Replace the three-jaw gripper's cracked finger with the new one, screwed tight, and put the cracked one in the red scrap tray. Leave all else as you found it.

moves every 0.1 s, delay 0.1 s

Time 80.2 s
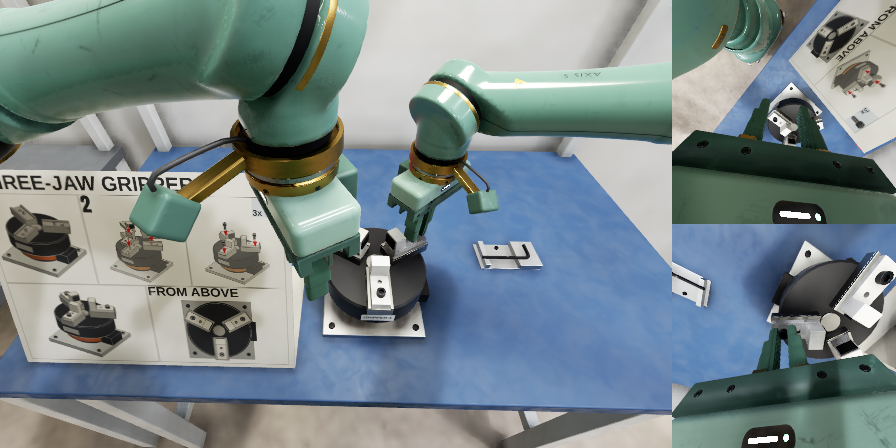C547 R532597332500600500417500445011e594528297 L491566293500600500452500588039e423529306

R500499499500553499500
R500499500500553499500
R500499500500552500500
R501499500500552500500
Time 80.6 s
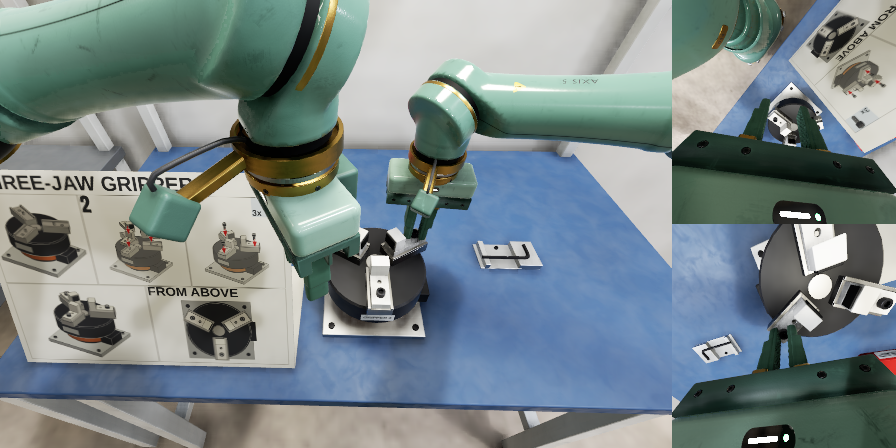C547 R532597332500600500403500522011e594531297 L491566293500600500452500588039e423529306

R501499500500552500500
R501499500500552500500
R500499500500552500500
R500499500500552500500
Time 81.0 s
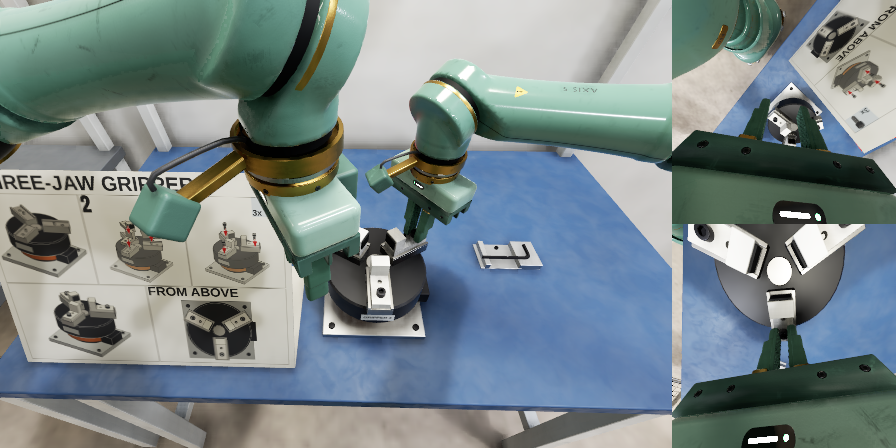C547 R532597332500600500448500585011e595535297 L491566293500600500452500588039e423529306

R500499500500552500500
R500499500500552500500
R500499500500549500500
R500499500500530500500
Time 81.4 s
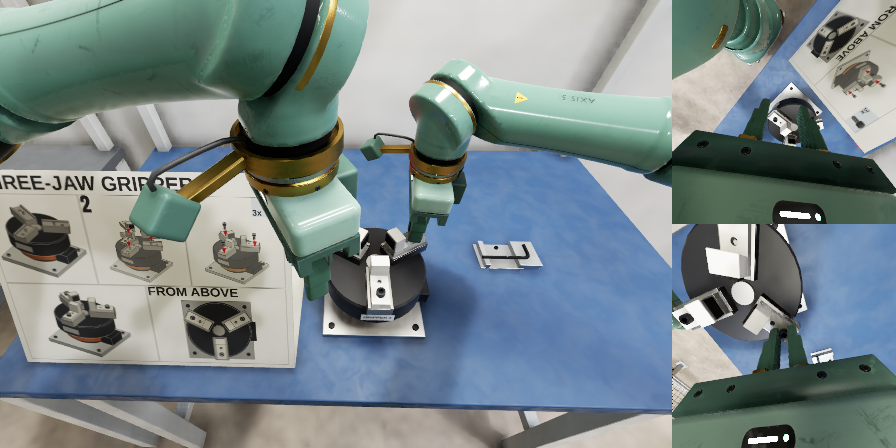C547 R532597332500600500526500597011e595540297 L491566293500600500452500588039e423529306

R500499500500510500500
hold
hold
R500499500500500500514
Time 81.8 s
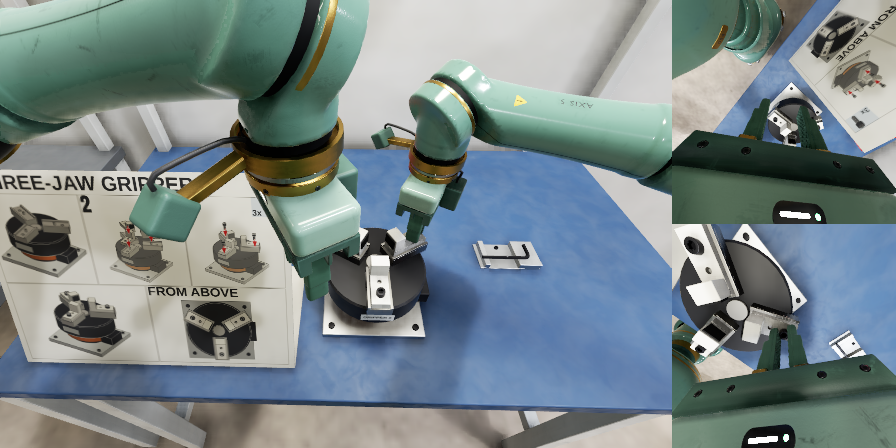C547 R532597332500600500551500586011e595541297 L491566293500600500452500588039e423529306

R500499500500500500512
hold
hold
R500499499500488500500
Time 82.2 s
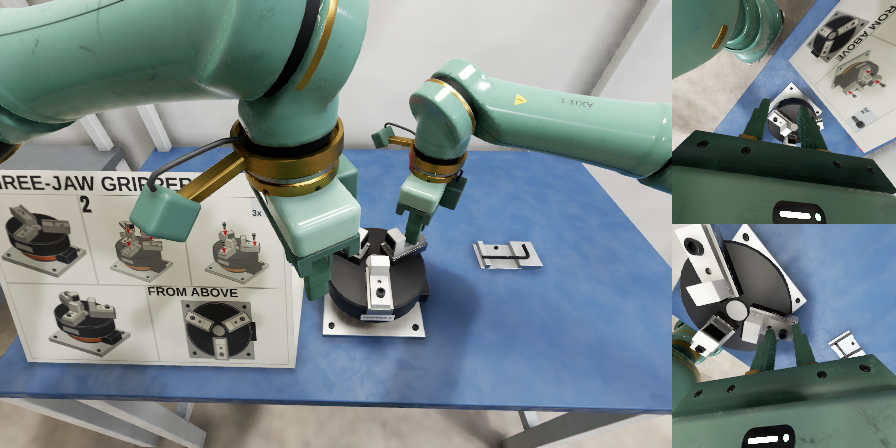C547 R532597332500600500551500586023e595541297 L491566293500600500452500588039e423529306

R500499499500466500500
R500500499500452500500
R500500499500448500500
R500499499500448500500
